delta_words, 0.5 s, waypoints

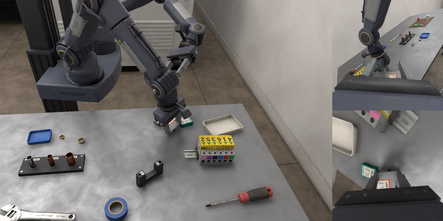R 54 649 704, 18 97 18, -67 26 -70, 49. L 40 485 807, -44 31 -84, -72 44 54, 64. Camera 1525, 3 63 77, 100 -4 0

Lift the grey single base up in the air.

R up 10 cw 1 close 10 L right 2 down 2 tipnear 1 tipleft 1
